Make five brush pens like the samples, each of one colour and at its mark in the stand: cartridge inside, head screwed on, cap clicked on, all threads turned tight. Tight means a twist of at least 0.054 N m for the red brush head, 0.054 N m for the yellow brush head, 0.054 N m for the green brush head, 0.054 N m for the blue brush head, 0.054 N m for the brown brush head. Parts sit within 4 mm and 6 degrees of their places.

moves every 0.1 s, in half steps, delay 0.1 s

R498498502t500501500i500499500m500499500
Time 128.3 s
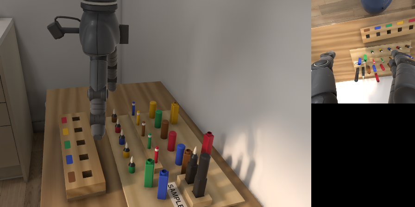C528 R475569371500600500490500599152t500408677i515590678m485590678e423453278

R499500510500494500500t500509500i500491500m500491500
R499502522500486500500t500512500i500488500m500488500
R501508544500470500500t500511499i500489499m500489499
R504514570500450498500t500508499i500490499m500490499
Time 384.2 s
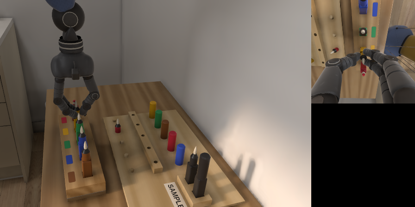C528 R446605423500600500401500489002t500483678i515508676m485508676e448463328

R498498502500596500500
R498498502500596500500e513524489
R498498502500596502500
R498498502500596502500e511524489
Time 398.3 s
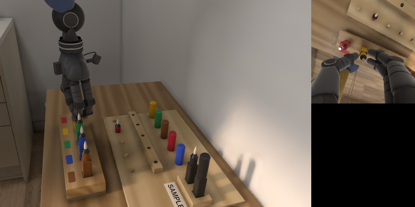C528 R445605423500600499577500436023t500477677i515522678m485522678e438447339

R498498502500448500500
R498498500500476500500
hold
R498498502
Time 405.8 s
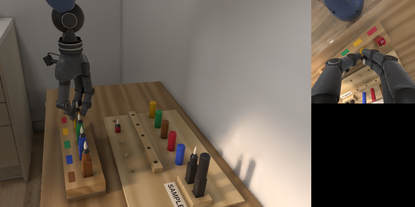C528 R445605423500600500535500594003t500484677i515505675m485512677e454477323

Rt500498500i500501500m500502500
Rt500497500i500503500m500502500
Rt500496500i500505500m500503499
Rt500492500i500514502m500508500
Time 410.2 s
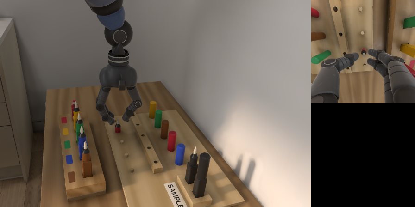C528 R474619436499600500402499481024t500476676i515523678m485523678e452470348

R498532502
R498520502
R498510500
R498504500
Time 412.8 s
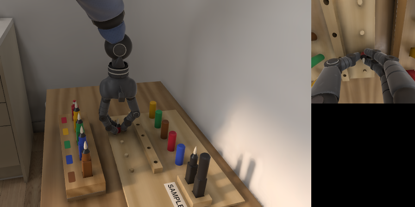C528 R474625436499600500402499481007t500482677i515512678m485512677e454474349

R498480502e492484504
R496460502500494500500e486472501
R482442503500464500500
R466438504500430500500
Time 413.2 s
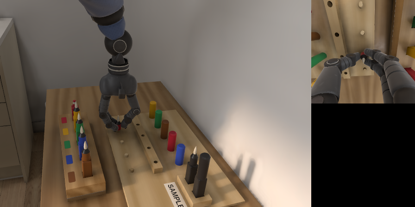C528 R474620436499600500403499475007t500482677i515512678m485512677e450467348

R458440505500410498500e459432516
R452450505498402500500e457434521
R452456505498398500500e457440519
R453460507500398502500e457444517
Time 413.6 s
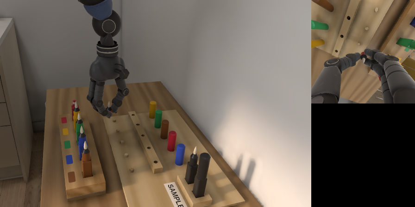C528 R464608437500600500441500419007t500482677i515512678m485512677e440452352

R454460505500398502500e457446517
R454462505500398500500e455448517
R452464505500398500500e455450519
R452468505500398502500e455454519
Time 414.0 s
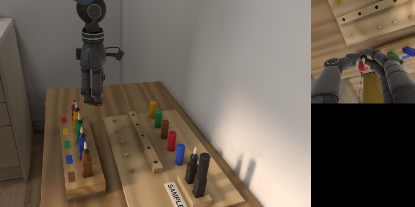C528 R456601437500600500506500400007t500482677i515512678m485512677e432442355

R454470505500398502500
R456476505500402500500
R458484505500410500500e492490496
R464492504500422502500e502500492
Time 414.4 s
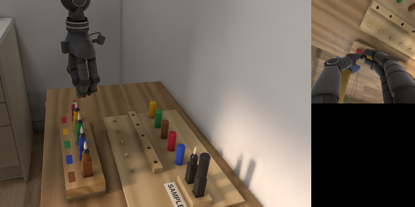C528 R444595438500600500579500439007t500482677i515512678m485512677e422432358

R476500503500444502500e498500504
R482506503498464500500
R488506503500480500500
R494506504500492500500
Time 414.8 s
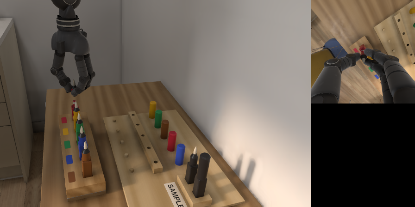C528 R439595438500600499596500473007t500482677i515512678m485512677e420431360

hold
hold
hold
R498508502
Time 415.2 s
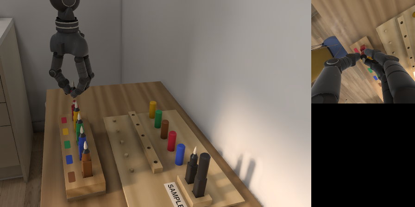C528 R439596438500600500597500475007t500482677i515512678m485512677e421431360

R498518502500498500500
R498524502
R498526502
R498522502
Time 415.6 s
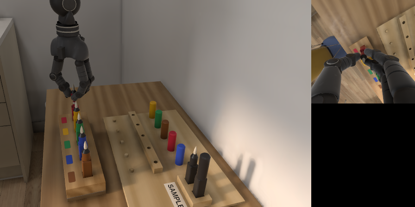C528 R439601438499600500597501476007t500482677i515512678m485512677e424435362

R498518502
R498514500
R498512500
R498506502
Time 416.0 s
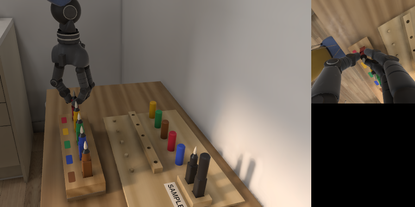C528 R439605438499600500597500476007t500482676i515511678m485511677e426437363

hold
Rt500499500i500502501m500503502
Rt500499501i500503502m500503503
Rt500501501i500502502m500499502
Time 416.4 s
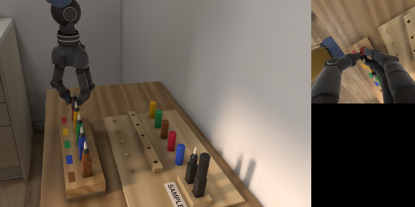C528 R439605438500600500597500476007t500482676i515512678m485512677e426437363

Rt500504501i500495499m500493500
Rt500504499i500494497m500493497
Rt500506498i500493496m500491495
Rt500507497i500492496m500494496
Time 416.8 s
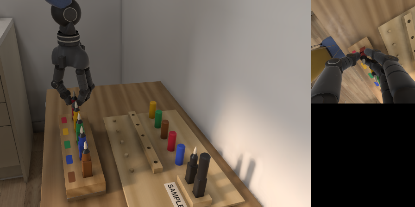C528 R439605438499600500597500476006t500482678i515512679m485511679e426437364

Rt500509496i500490495m500494496
Rt500510495i500489494m500494496
Rt500511494i500488494m500493495
Ri500487494m500492495
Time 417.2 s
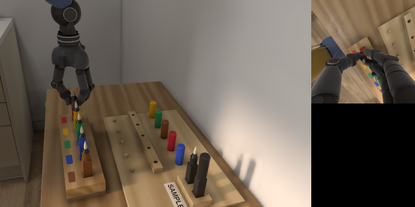C528 R439605438499600500597500476004t500483677i515509677m485509677e426437363

hold
hold
hold
R498498502500532500500e536532470
R498498502500566500500
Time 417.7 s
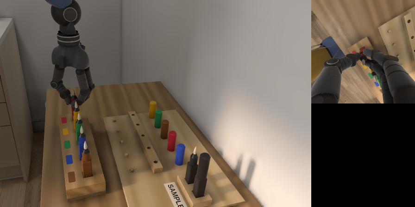C528 R439605438500600500596500473004t500483676i515509676m485509676e429439361

R500500500500584500500
R498498502498592500500
R498498504498594500500
R498498504500596500500e523526483
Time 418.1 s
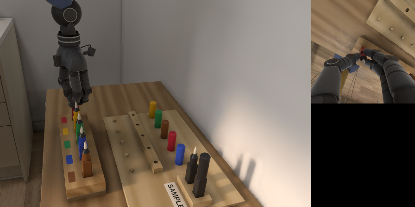C528 R439605438499600500560500420003t500483676i515509676m485509675e436446355

R498498502500596498500
R500498500500596498500
R500498500500596500500e521528483
R498498502500596502500
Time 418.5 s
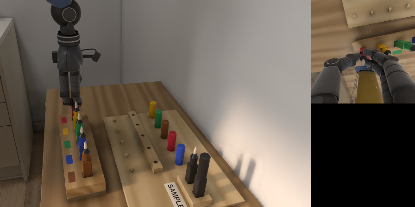C528 R440605438500600500500500400003t500483676i515509676m485509675e439450352

R496498502498596500500
R498498502498596500500e519526489
R500498502500596500500
R498498502500596500500e519528485
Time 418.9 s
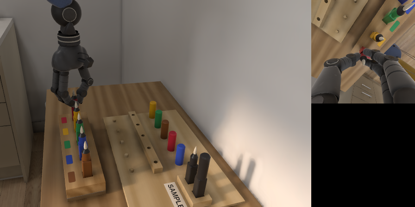C528 R440605438500600500427500432003t500483676i515509676m485509675e444457347

R498500500500596500500
R498500502500596500500e517528489
R498498500498596500500
R498496502498596500500e517526489
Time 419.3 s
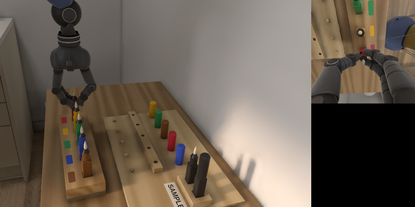C528 R440606438500600500400500499003t500483676i515509676m485509675e448462345

R498498502500596500500
R498500500500598500500e517528487
R496500502500596500500t500502501i500499501m500499502
R498498502500596500500t500503502m500496501e513526489
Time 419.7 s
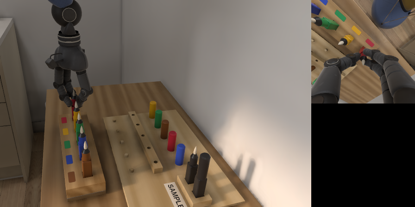C528 R440605438500600500425500566004t500483676i515509676m485509676e451468342

R498498502500596500500t500505502i500499502m500494501
R496498502500594500500t500507500i500496499m500493499e513526489
R498498502500596500500t500509498i500494498m500492498
R498500502500598500500t500510495i500492496m500492496e512526493
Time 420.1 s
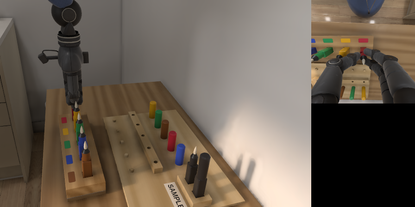C528 R440605438500600500488500599005t500483679i515511679m485509679e454473340

R496500502500596500500
R496498502500586500500t500501497i500497498m500500498
R498498502500574500500t500501496i500497497m500502498e508520495
R498498502500546500500t500502495m500503498
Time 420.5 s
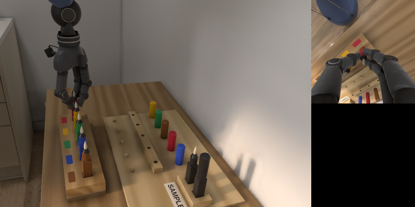C528 R440606438500600500554500584005t500482678i515510678m485510678e456478339

R498498502500518500500t500505495i500496496m500500497
R498498502t500507497i500495497m500497498
Rt500509500m500494499
Rt500504502i500499501m500497501
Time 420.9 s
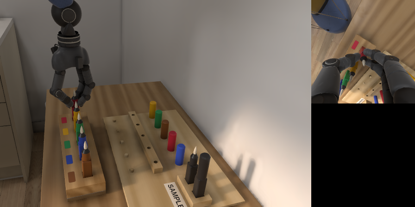C528 R440606438499600500566500575005t500483674i515509676m485511676e456478339

Rt500501500i500499500m500499500
Rt500499498i500499499m500500499
Rt500497497i500500498m500502498
Rt500497499i500502499m500503499
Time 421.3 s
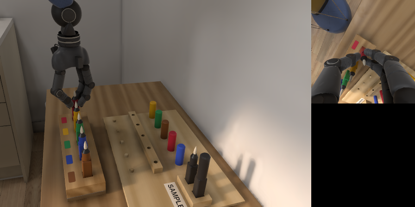C528 R440606438499600500566500576007t500482675i515511676m485512677e456478339

hold
hold
hold
Ri500506501m500504501
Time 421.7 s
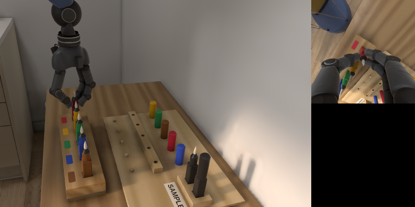C528 R440606438499600500566500576011t500480675i515512676m485515676e456478339

Rt500499501i500508501m500506501
Rt500498502i500507502m500506502
R498496502500476500500i500505501
R498496502500444500500t500498501i500503501
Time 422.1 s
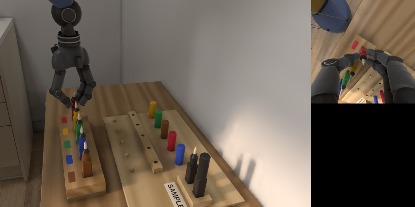C528 R440606438499600500564500577019t500478676i515520677m485520677e456478339

R498496502500422500500m500501500e492482504
R498496500500410498500m500501500
R498496500500406498500e487476509
R498496502498404500500
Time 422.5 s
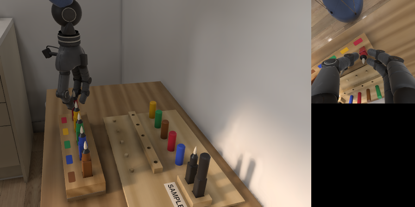C528 R440605438500600500508500600022t500477677i515522678m485521678e453473340

R498496502498404500500
R498498502500404500500e490478505
R500496500500406500500
R498496502500404500500e488478507
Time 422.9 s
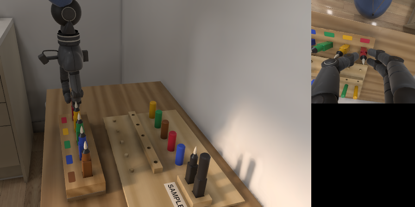C528 R440605438500600500439500579022t500477677i515522678m485522678e451467342

R498498502500404500500
R498498502500404500500e488478507
R498498502500404500500
R498498504500404500500e485476511
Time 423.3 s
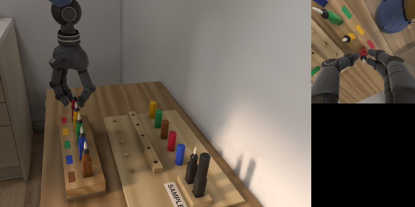C528 R440605438500600500402500518022t500477677i515522678m485522678e448462344

R498498502500404500500
R498496502500404500500e485478509
R498498502500404500500
R498498502500404500500e485478513
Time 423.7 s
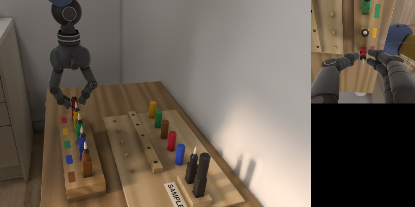C528 R440605438499600500415499448022t500477677i515522678m485522678e444457347

R498498504500404500500
R498498502500404500500e485478513
R498498502500404500500
R498496502500404500500e483476513
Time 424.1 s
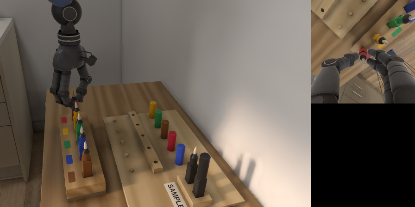C528 R440605438499600499472499404022t500477677i515522678m485522678e440451351

R496498502500404500500
R498498502502404500500e481478515
R498498502502404500500
R498496500500404500500
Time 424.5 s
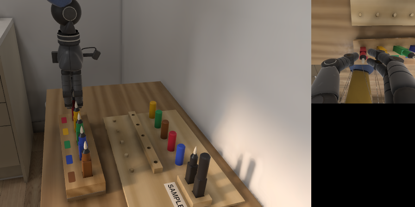C528 R440605438499600500543500410022t500477677i515522678m485522678e435446355

R498498500500404500500e481480519
R496498502500410500500
R496498502500424500500
R498498500500446500500
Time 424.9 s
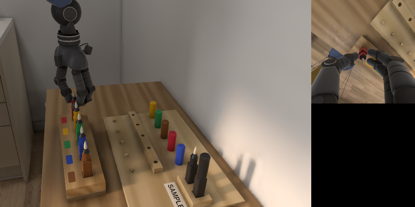C528 R439605438500600500591500459023t500477677i515522678m485522678e431441358

R498498500500474500500
hold
hold
Rt500507500i500492501m500492501
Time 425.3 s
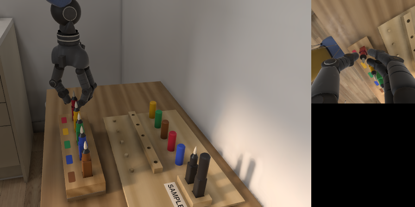C528 R439605438499600500597500476023t500477677i515522678m485522678e430440359

Rt500509500i500490499m500490499
Rt500508500i500489498m500489498
Ri500490497m500490497
Rt500505499i500487495
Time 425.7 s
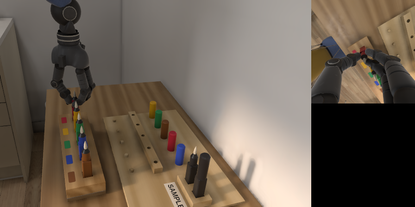C528 R439605438499600500597500476007t500483677i515514678m485511677e430440359

Rt500508498i500486494m500490496
Rt500512497i500485493m500487495
Rt500515495i500485493m500487494
Rt500518493m500487494
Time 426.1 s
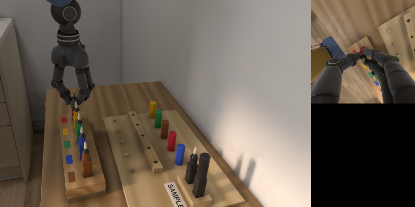C528 R439605438499600500597501476003t500483678i515511677m485506675e430441359

Rt500520491m500488494
hold
hold
R498498502500532500500e506506498
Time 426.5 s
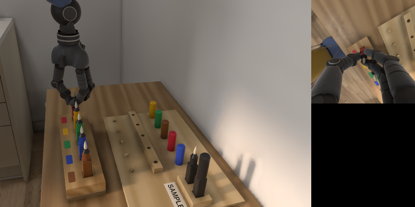C528 R439605438499600500597501476001t500484678i515512677m485504675e430441359

R498498504500566500500
R500498504500584498500
R500500502500592500500
R498498502500594500500e521526483
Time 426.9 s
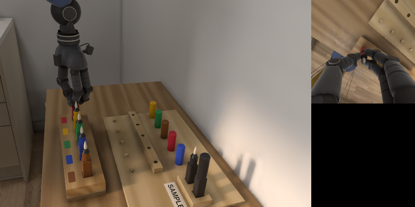C528 R439605438499600500567501426001t500484677i515512677m485504675e435445355

R498498502498596500500
R498498504498596500500
R500498502498596500500e521526485
R500500500500596500500
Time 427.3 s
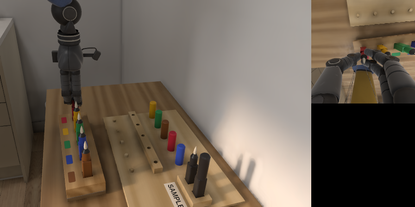C528 R439605439499600500509500400001t500484677i515512677m485504675e438449352

R498498500500596498500e519524485
R498498502498596500500
R498500502498596500500e521528489
R498500502500596500500
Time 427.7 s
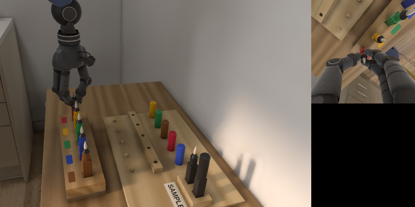C528 R440605438500600500433500426001t500484677i515512677m485504675e443455348

R498498502500596500500e519526487
R498498500498596500500
R498498502498596500500e519528487
R498500502500596500500e517528487
